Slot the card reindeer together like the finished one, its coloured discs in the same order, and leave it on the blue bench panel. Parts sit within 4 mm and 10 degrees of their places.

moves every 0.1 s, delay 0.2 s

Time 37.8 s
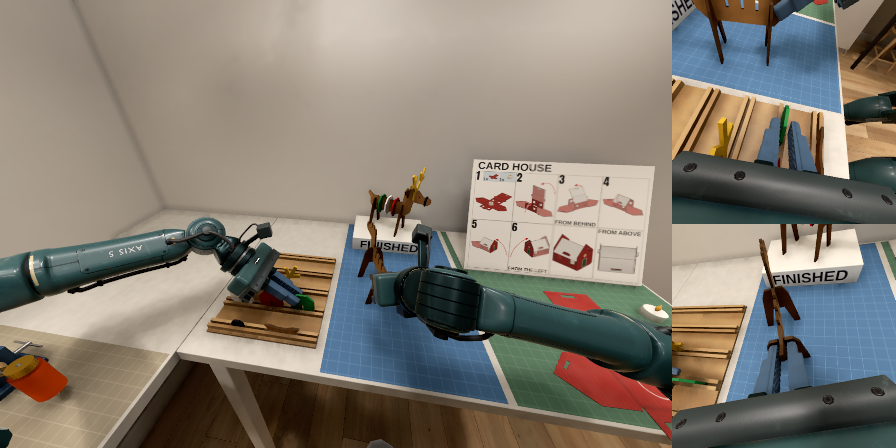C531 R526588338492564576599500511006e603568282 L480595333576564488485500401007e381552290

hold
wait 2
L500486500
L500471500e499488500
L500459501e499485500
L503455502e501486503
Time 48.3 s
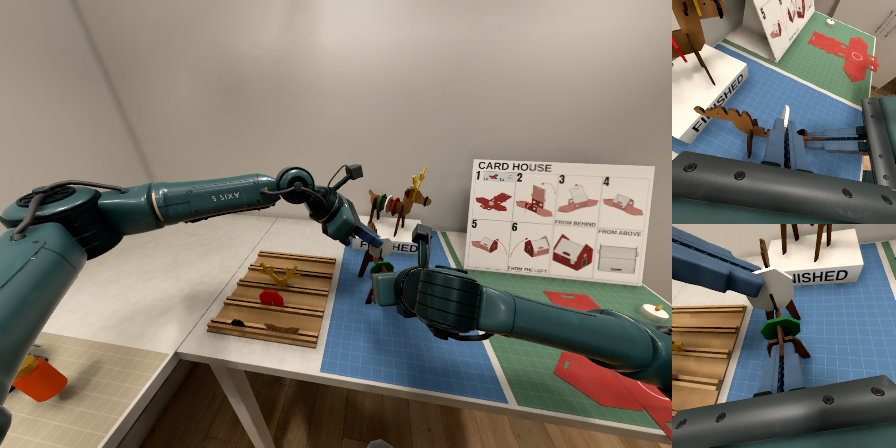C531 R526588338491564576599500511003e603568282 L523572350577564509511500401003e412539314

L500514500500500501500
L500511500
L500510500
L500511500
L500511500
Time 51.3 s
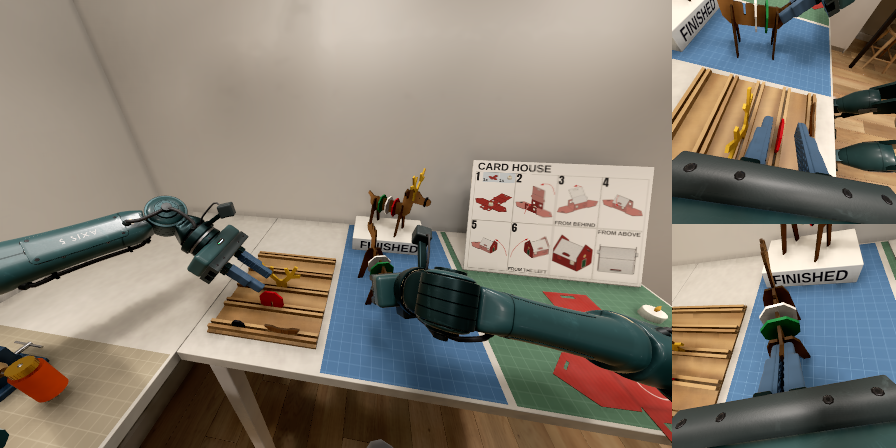C531 R526588338491564576599500511003e603568282 L463587335576564488485500401029e376549282

hold
hold
L500509500500500500495e500498501
L500518500500501500489
L500520500
L500518500
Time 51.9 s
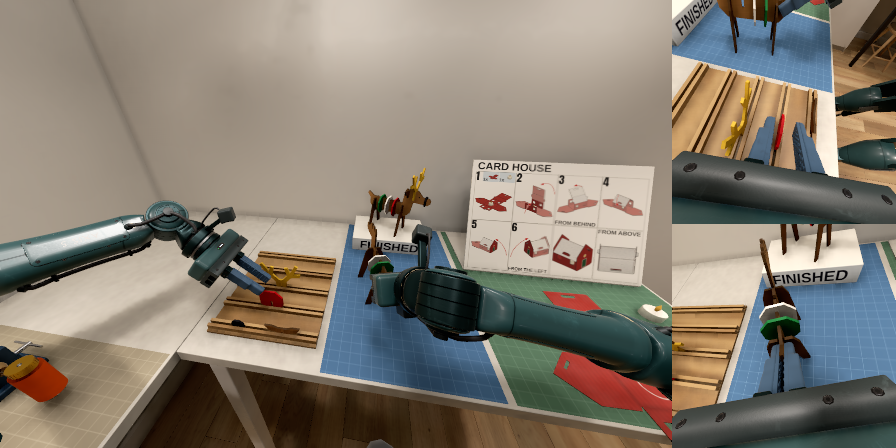C531 R526588338491564576599501511003e603568282 L463589335576564488484500401020e376548282

L500511500
hold
L500500500
L500499500500500500482
hold
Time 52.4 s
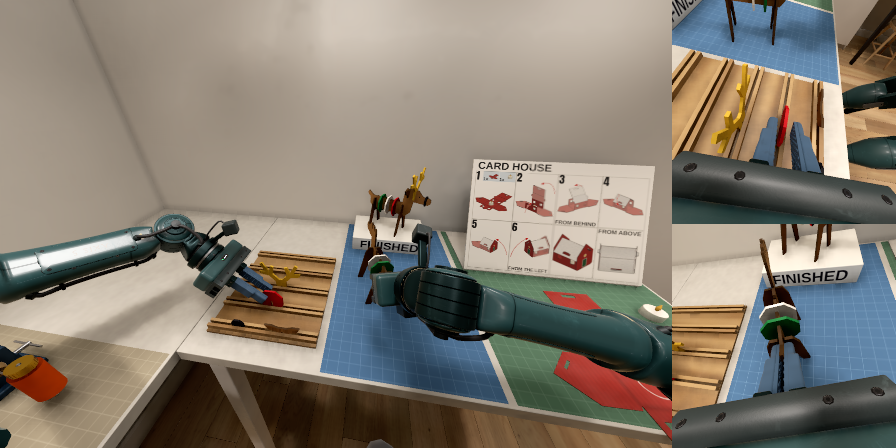C531 R526588338492564576599500511003e603568282 L463595335576564488484500401018e376550282

L500500500
hold
hold
hold
L500485500
L500468501
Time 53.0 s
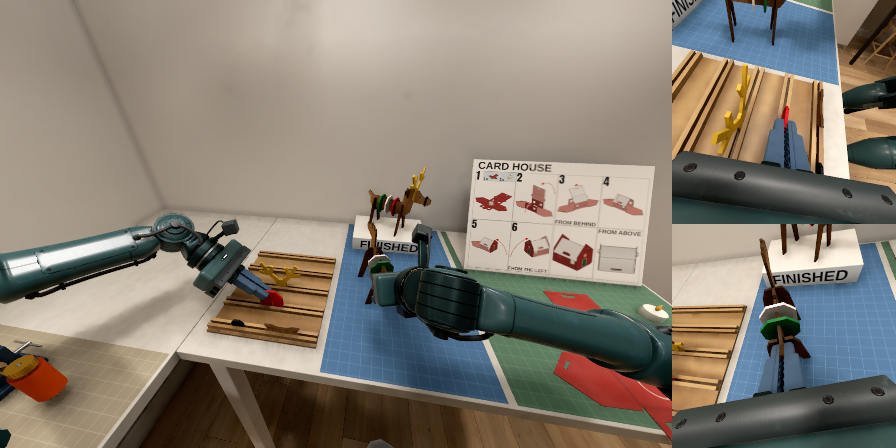C531 R526588338492564576599500511003e603568282 L463595335576564488484500401003e376550282

L501455501
L504450502500499499500
L516455506500497499500
L530464511500496500500
L541478516500494500500e520491528
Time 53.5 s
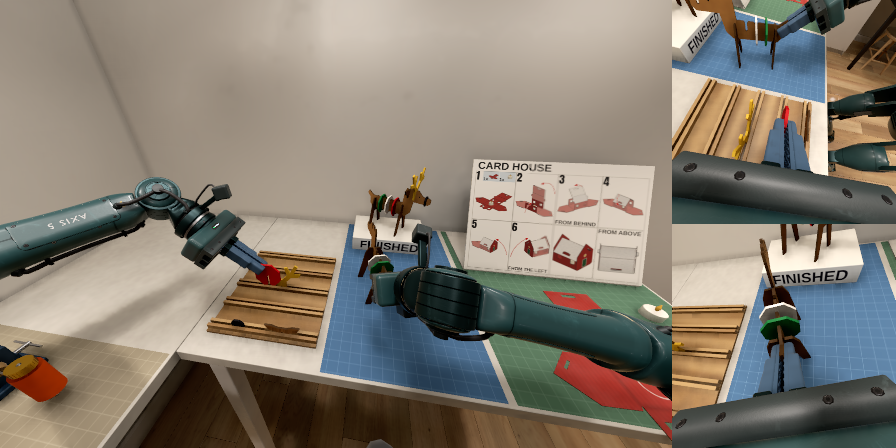C531 R526588338492564576599500511003e603568282 L464575336576564489485501401003e376546282

L548491519500492500500e523492530
L550499520500491500500e527494531
L550501520500492500500e528495529
L550500520501492500500e531493528
L550500520501492500500e533492526
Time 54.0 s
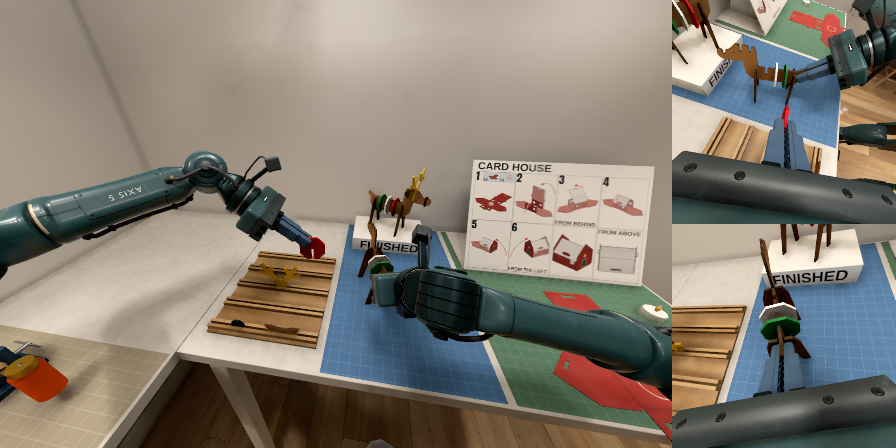C531 R526588338492564576599500511003e603568282 L489567345576565498498500400003e387542297

L550501518500493500500
L550503515500494500500
L543504511501496500500
L532504507
L518503503
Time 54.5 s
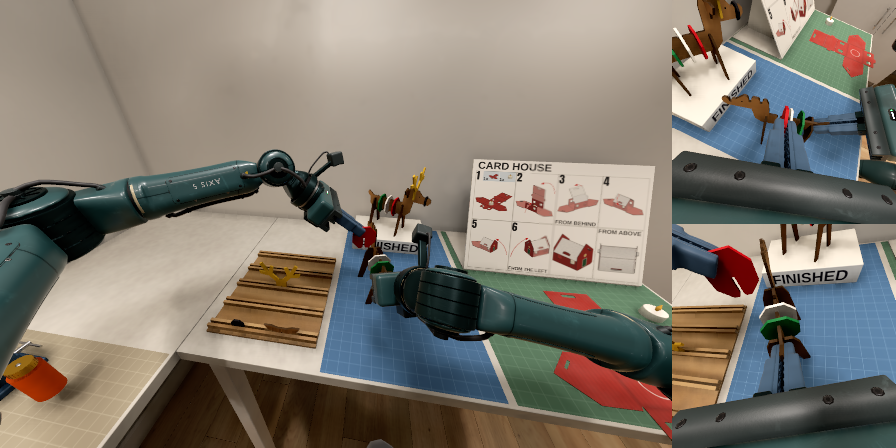C531 R526588338491564576599501511003e603568282 L516567354576565507510499400003e407538312

hold
hold
hold
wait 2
L500505500
L500511500
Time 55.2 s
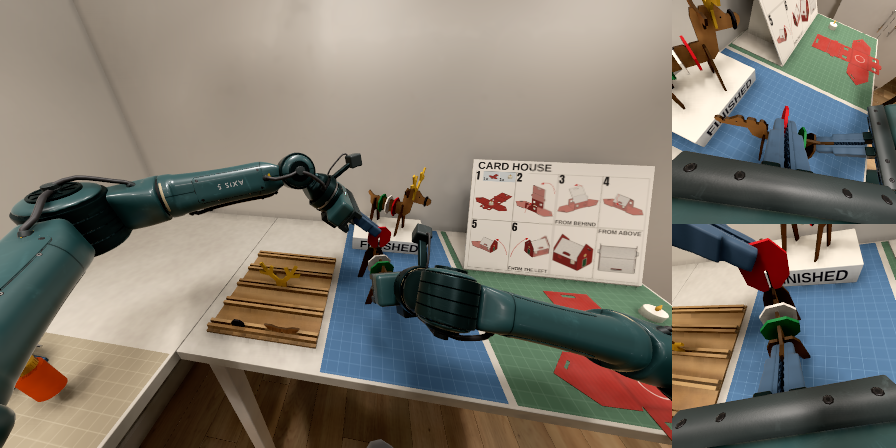C531 R526588338491564576599501511003e603568282 L523568355576565508511500401003e414538315

L500515500
L500516500
L500516500
L500515500
L500514500499500501500
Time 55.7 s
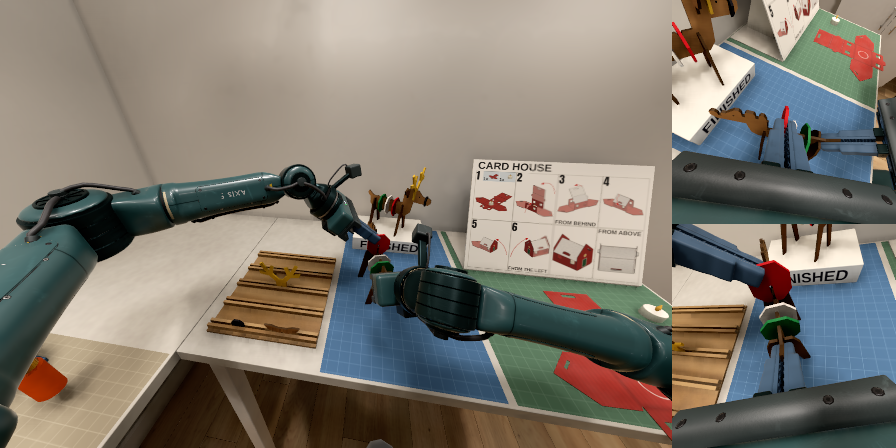C531 R526588338492564576599500511003e603568282 L523574355576564508511500401003e414541316

L500512500
L500511500
L500510500
L500511500
L501511500500500501500
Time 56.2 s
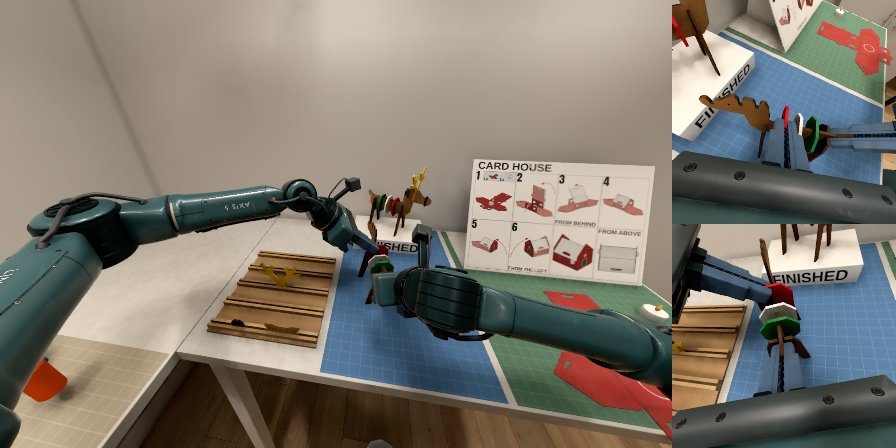C531 R526588338492564576599500511003e603568282 L523580355576565508511499401003e415544316

hold
hold
hold
L501503500500500501510
L501501500
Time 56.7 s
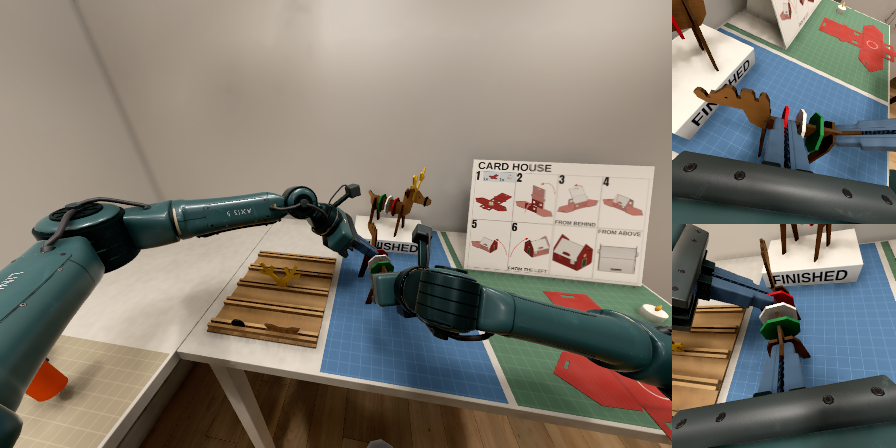C531 R526588338492564576599500510003e603568282 L523583355576565508511500401003e415545316

L501500499
L500498498e500495501
L493490498e495492498
L484483497500500501500e485490493
L471486491500502504500e479489490
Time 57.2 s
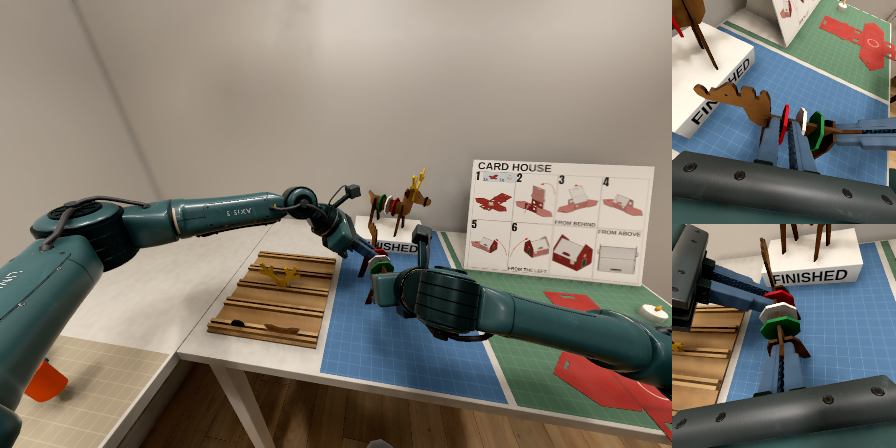C531 R526588338492564576599501511003e603568282 L522584355575566508511500401013e414545316

L461493484500504508505
L455498481500504510500
L452502479500505511506
L451502478500506512500
L451502477499506512500
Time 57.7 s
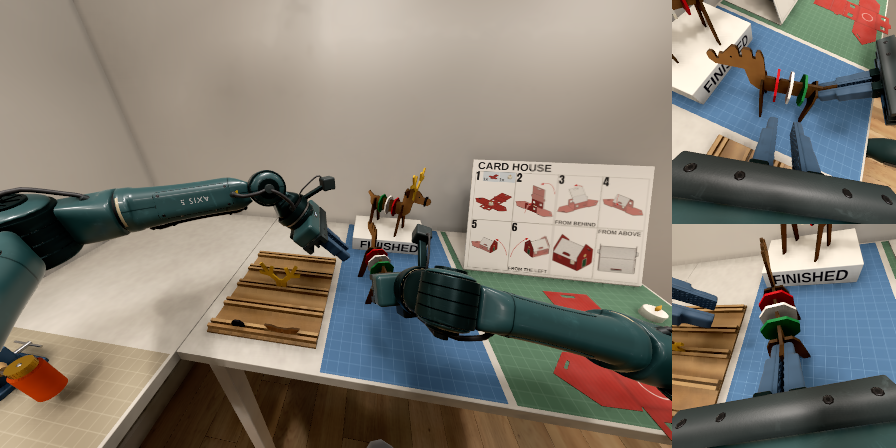C531 R526588338491564576599501511003e603568282 L503579348567574505506502400020e402539309

L452501478500505512500
L451501478500505512505
L450501478500506513500
L450501478499506512500e479495474
L451502478499506512500
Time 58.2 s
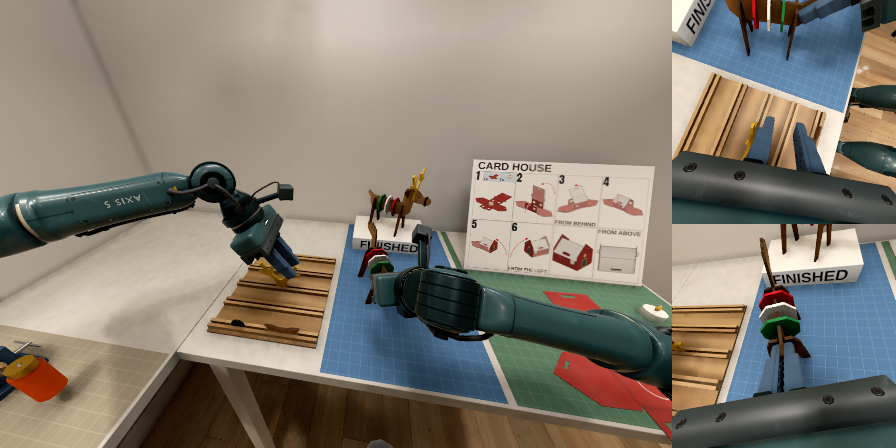C531 R526588338491564576599501511003e603568282 L476579336549587500495502400025e387537297

L452504479500505512504
L457515482500505511500
L465526485500504509500
L479531491
L492529496500501502500
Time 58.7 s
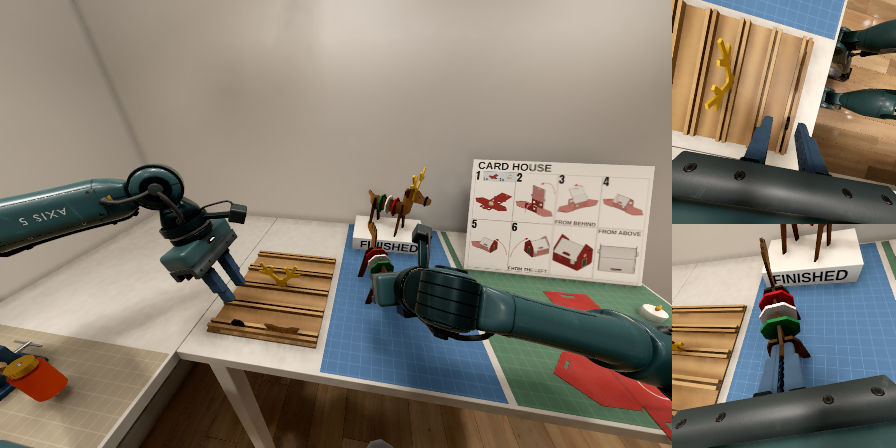C531 R526588338491564576599501511003e603568282 L450584325529596496485501401029e376538282

L498517499
L500505500
hold
hold
L499509500499500501494
L499518500499500501489
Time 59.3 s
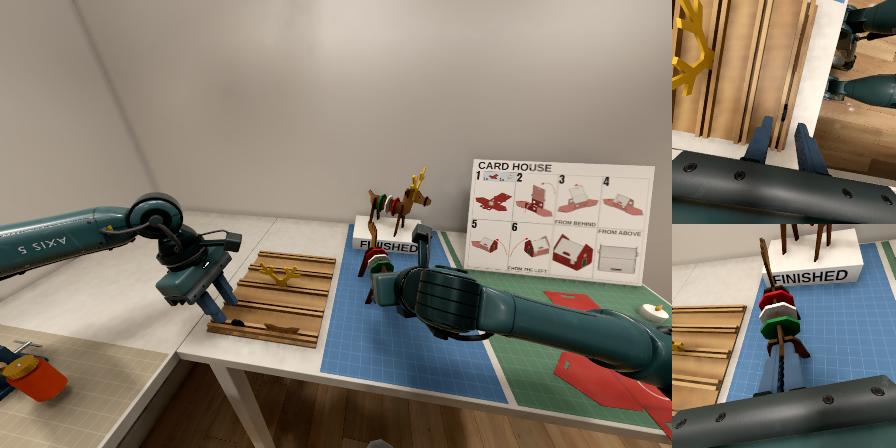C531 R526588338492564576599500511003e603568282 L447594323526596496484500401029e374541278

L500520500
L500517500
L500510500
hold
hold
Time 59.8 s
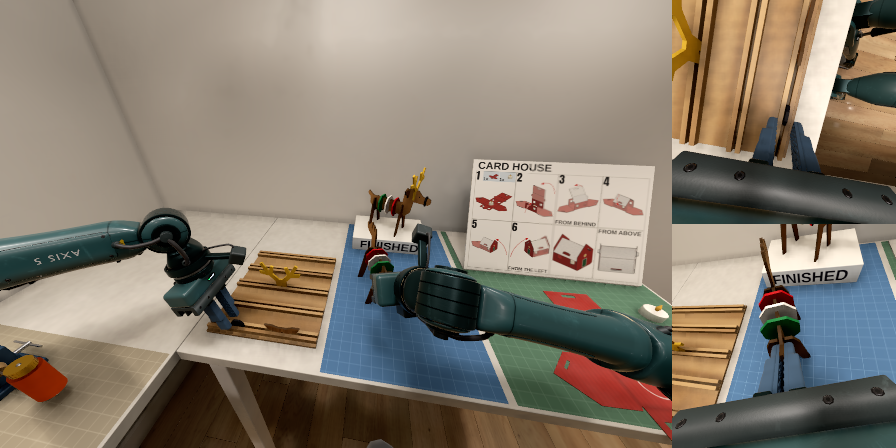C531 R526588338492564576599500511003e603568282 L446602323525597495484499401018e374543279

L500499500500500500482
hold
L500500500
hold
hold
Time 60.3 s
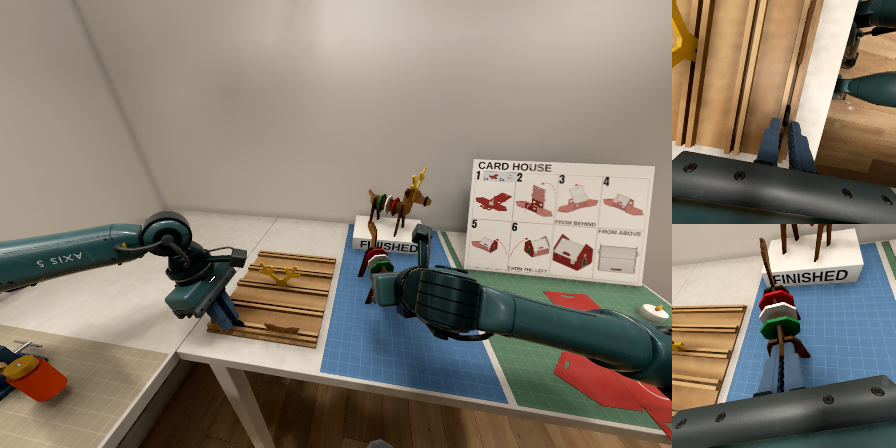C531 R526588338492564576599500511003e603568282 L446602323525597495484499401008e374543279

hold
L500485500
L501469500
L502458501500499500500
L503453503e503486504
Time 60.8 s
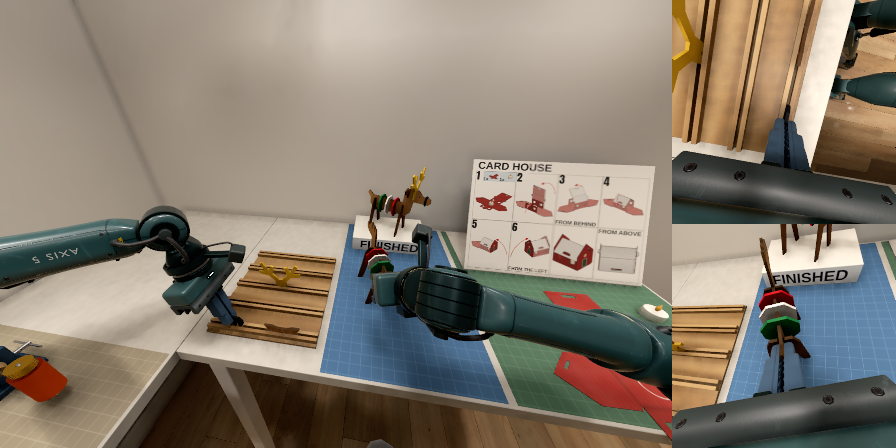C531 R526588338492564576599500511003e603568282 L446598323525597495484500401003e374543278

L509452508500499500500
L516454514500498500500
L524464521500497500500
L531472526500496500500
L535484530500496500500
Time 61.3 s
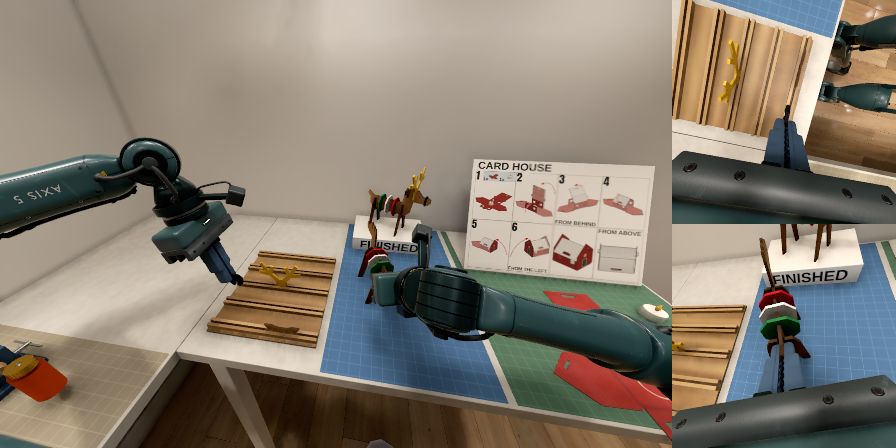C531 R526588338492564576599500511003e603568282 L452573328525597496487500401003e377535284

L538492533500495500500e533486532
L539497534501495500500e536487530
L539499534501495500500
L538501533501495500500
L539501534501495500500
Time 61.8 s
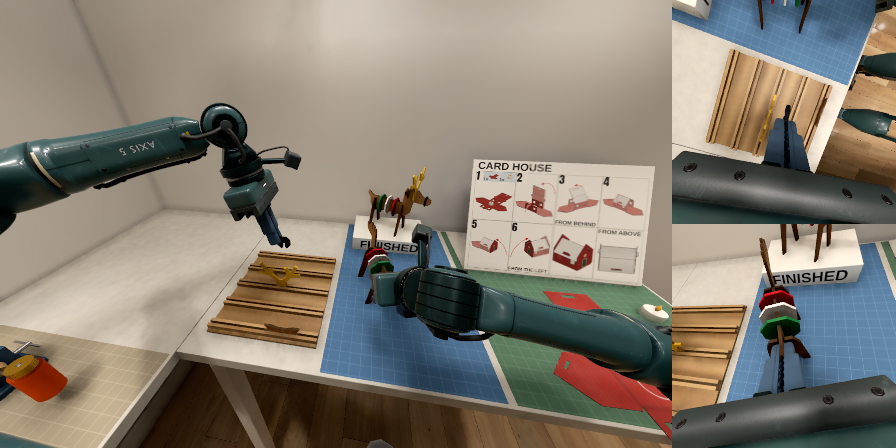C531 R526588338492564576599500511003e603568282 L472566345525597498495499400003e395527302

L539501534501495500500
L539501534501495500500
L539500534501495500500
L539501533501495500500
L541502529502496500500
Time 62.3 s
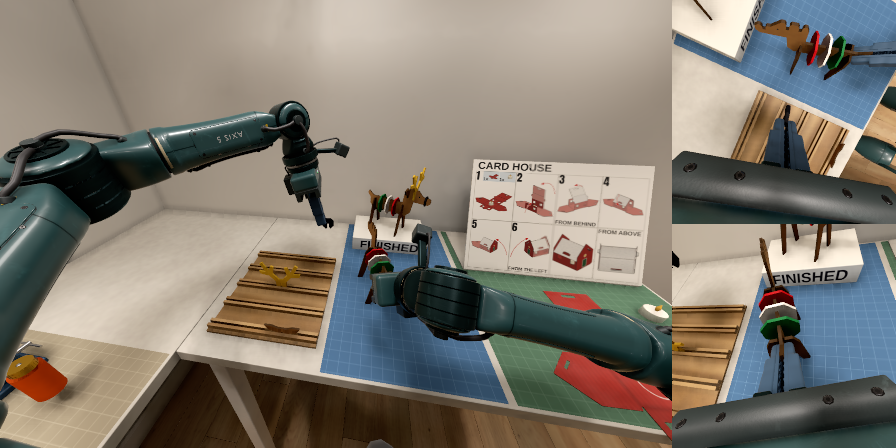C531 R526588338492564576599500511003e603568282 L494566363525597500505499400003e420525315

L543503524502497500500
L538503516501498500500
L530504509
L516502504
L504501501
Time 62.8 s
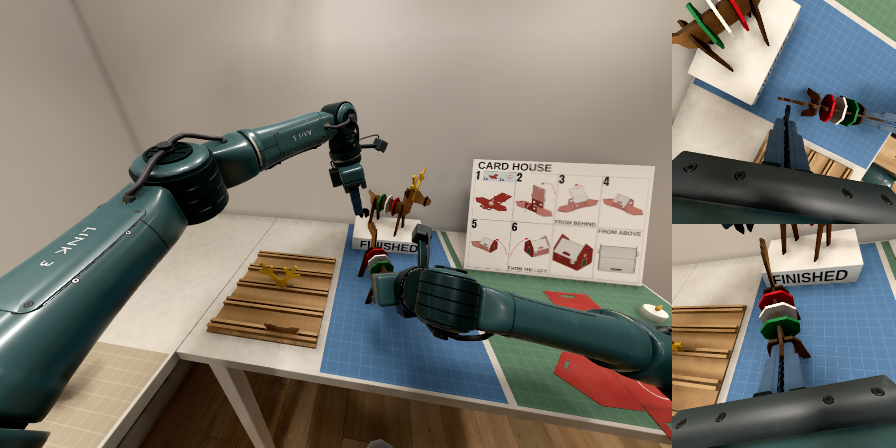C531 R526588338492564576599500511003e603568282 L516567375525597502511499401003e451526319

hold
hold
L500505500500500499500
L500510500
L500514500
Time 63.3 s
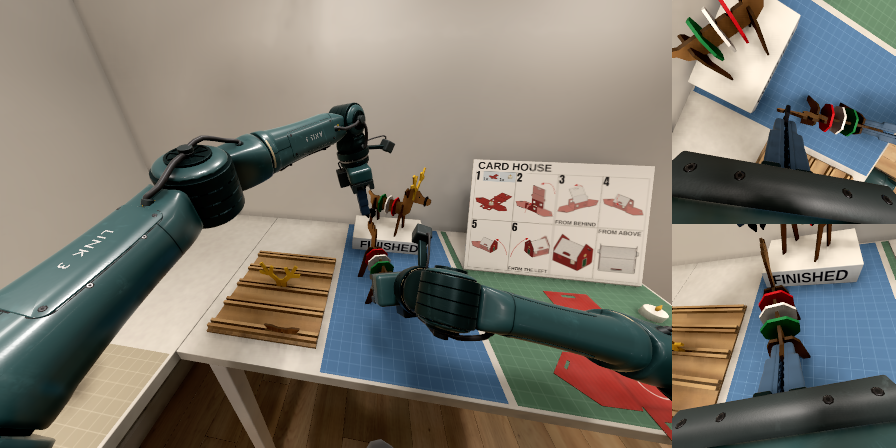C531 R526588338491564576599501511003e603568282 L519568376525597502511500401003e457527318

L500515500
L500513500
L499512500
L500511500
L500510500500499501500
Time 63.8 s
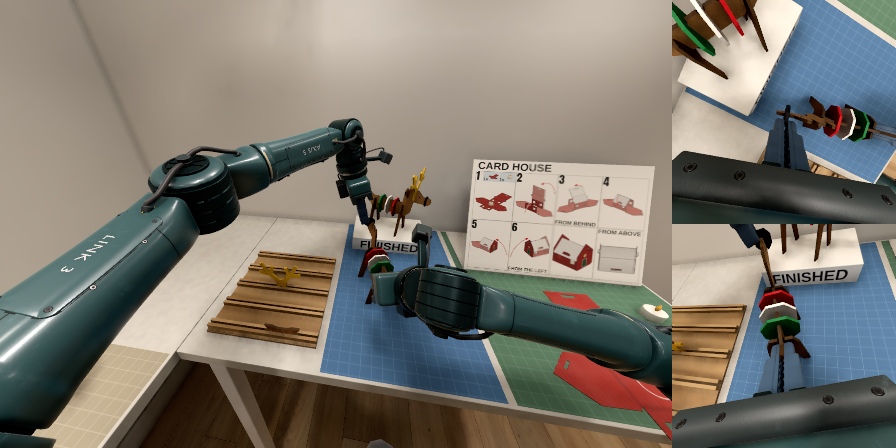C531 R526588338492565576599500511003e603568282 L519575376526596502511500401003e454530319

hold
hold
hold
L500502500500500501510
L500501500
hold
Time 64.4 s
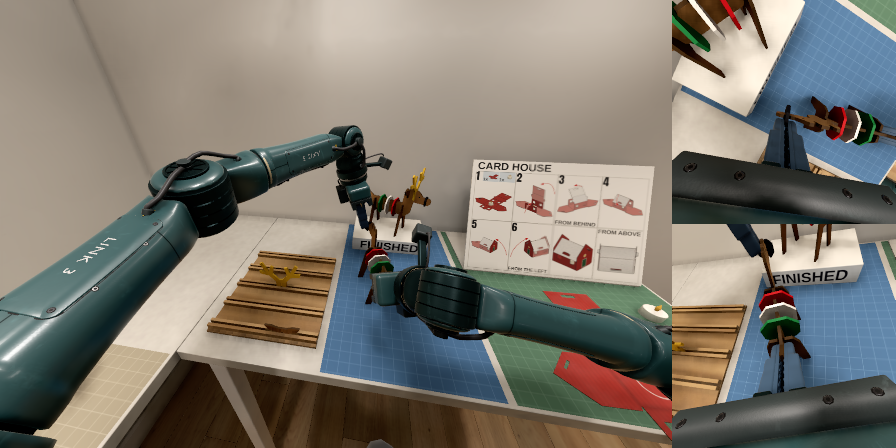C531 R526588338492564576599500511003e603568283 L519577376526597503511500401003e454532320

L500496500
L497487500
L494479497500501499500
L486485488500502496500
L480496478500503493505e446495501
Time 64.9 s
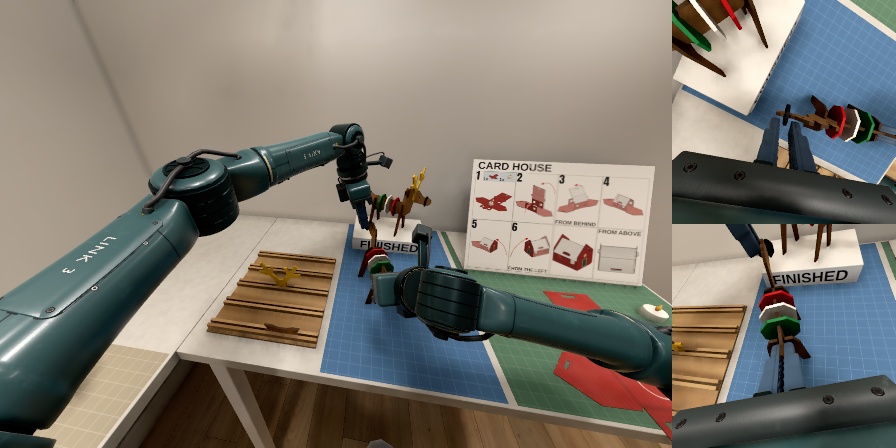C531 R526588338491564576599500511003e603568282 L518575376525597503511500401013e454530319

L474502471500504490500
L472506465499505488503
L469508462499505488500
L468508460499505488503
L469507460499505487500
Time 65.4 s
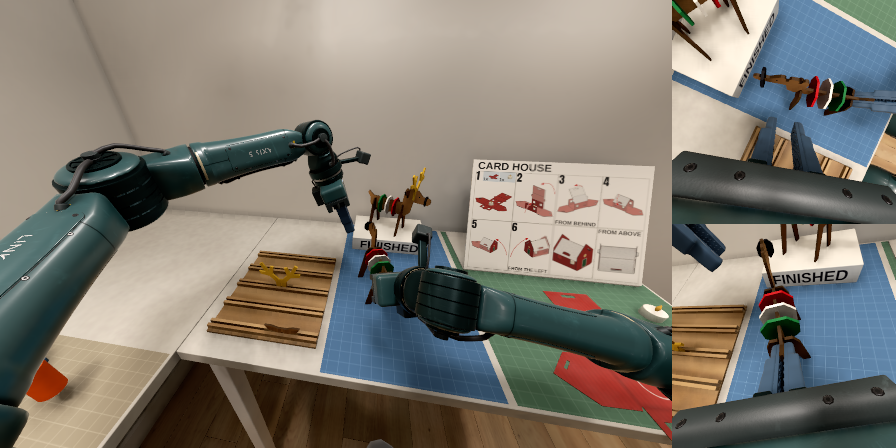C531 R526588338491564576599501511003e603568282 L507572363539592501505499400020e425530318

L469508461499505487500
L469508462499506488500
L469507461499506488505
L468507461499505488500e459513459
L468507462499505488500e462510455
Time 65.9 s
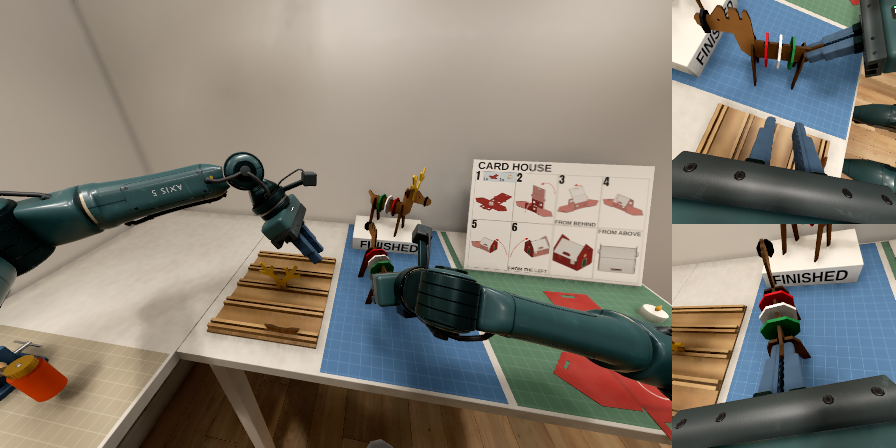C531 R526588338491564576599501511003e603568282 L489576342559581496495499400023e394540303

L471514465499505489500
L474524469499505490500
L482530478499504493500
L491530489
L497522496
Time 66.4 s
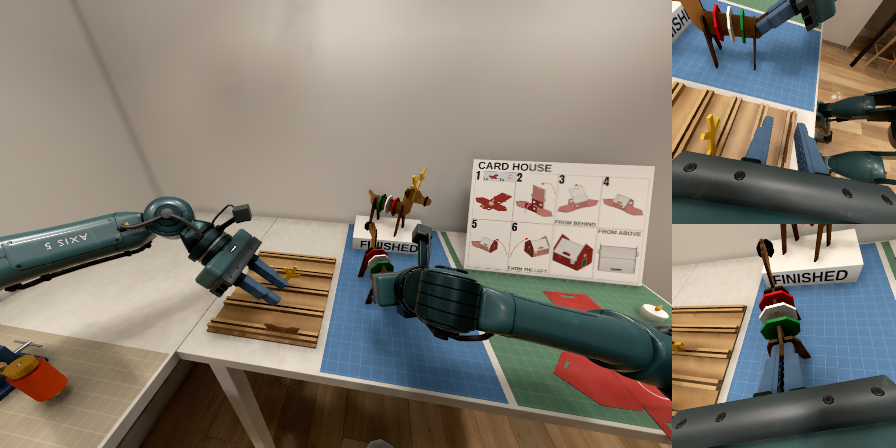C531 R526588338491564576599500511003e603568282 L473584322574566490486500401028e374546279

L499510500500500500500
hold
L500500500
L500500500500500500496
L500505500
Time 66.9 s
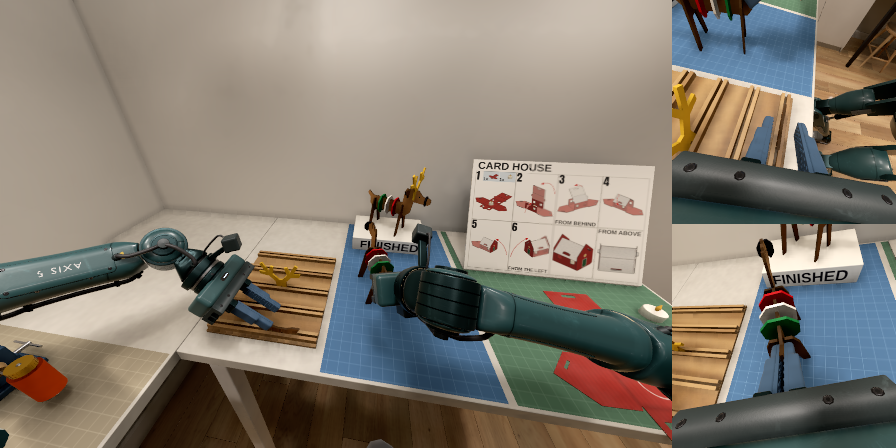C531 R526588338491564576599500511003e603568282 L470593319576564488484500401028e373548276

L500514500500500500494
L500519500
L500518500
L500512500
L500505500
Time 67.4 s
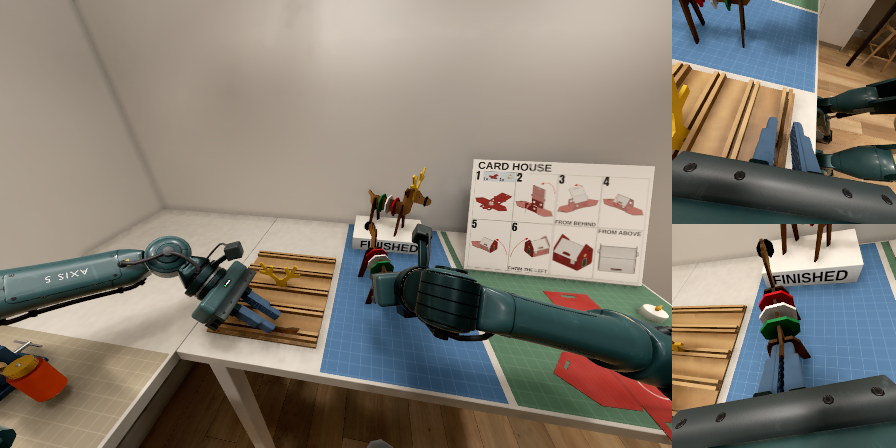C531 R526588338491564576599500511003e603568282 L470598319576564488484500401018e373550276

L500501500
L500500500500500500482
hold
hold
hold
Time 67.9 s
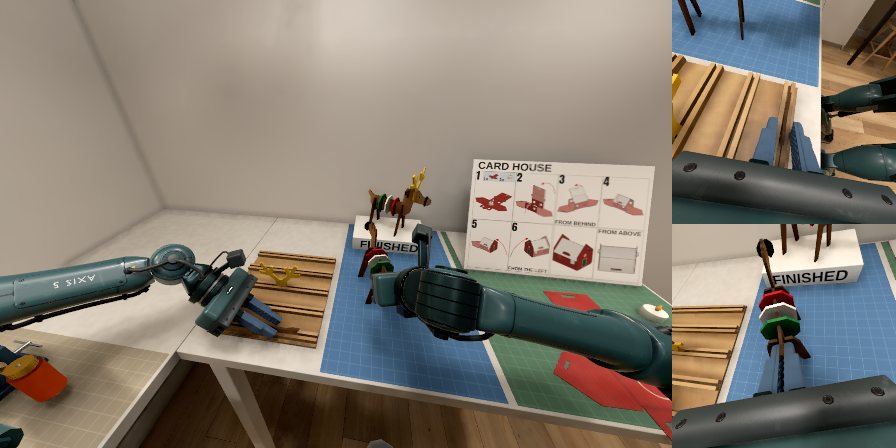C531 R526588338492564576599500511003e603568282 L470601319576564488484500401014e373551277

hold
hold
L500485500
L500468500
L501457501
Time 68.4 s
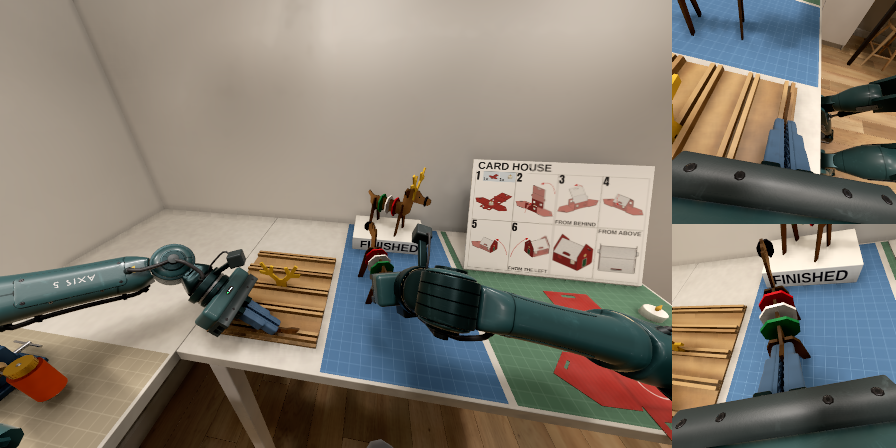C531 R526588338492564576599500511003e603568282 L470600319576564488484500401003e373551277

L503451503
L508450509500498500500e504489510
L514453515500497500500e509489519
L520459522500496500500e516489526
L526468529500495500500e520489532
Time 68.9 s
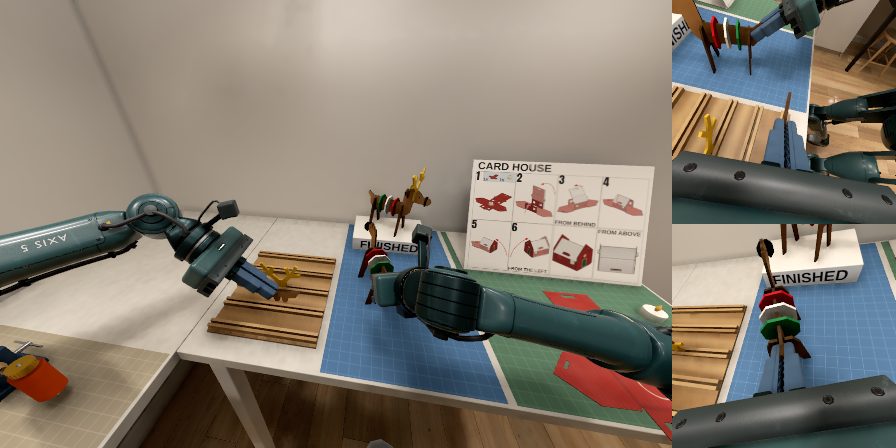C531 R526588338492564576599500511003e603568282 L473576322576564490486500401003e373546278

L531478535500494499500
L534487538500493499500
L535494539500493500500
L536498539501493500500
L536500540501492500500
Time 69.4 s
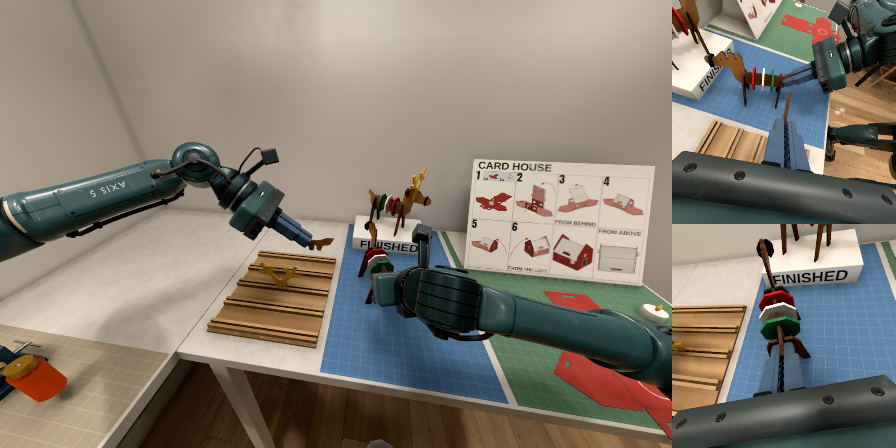C531 R526588338492564576599500511003e603568282 L489561340577564497496499400003e385541295

L536501539501492500500
L539502535501494499500
L541503529501495499500e540494522
L537505519
L530504510501498500500
